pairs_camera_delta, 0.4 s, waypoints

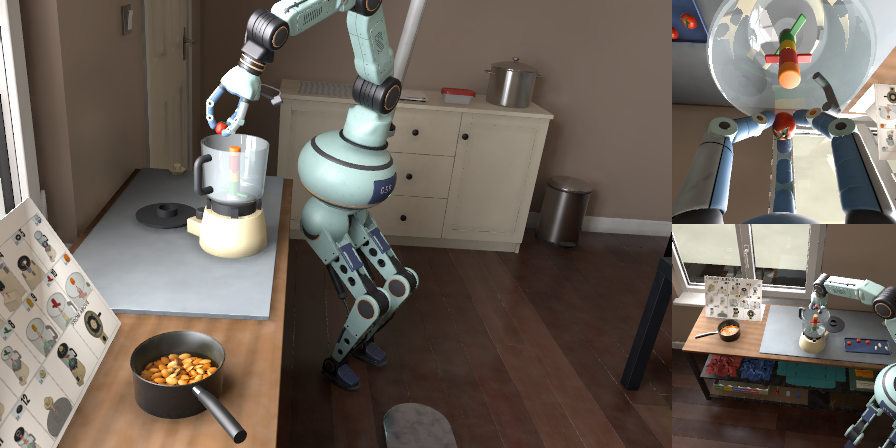R -271 -233 1448, -47 83 30, -32 15 -93, 24, tips 0 -20 146, 18 10 147, -17 10 146. Base. Camera 694, 9 -92 -39

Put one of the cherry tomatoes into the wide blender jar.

position x=-6 y=+63 z=+20 rotation rx=-0.8 ry=-1.1 rz=+1.5 grip=-15 thumb thumb_x=+0 thumb_y=+6 thumb_z=-3 index index_x=-8 index_y=-5 index_z=-4 middle middle_x=+7 middle_y=-4 middle_z=-3 | base forward=+0 left=+0 turn_left=+0.0
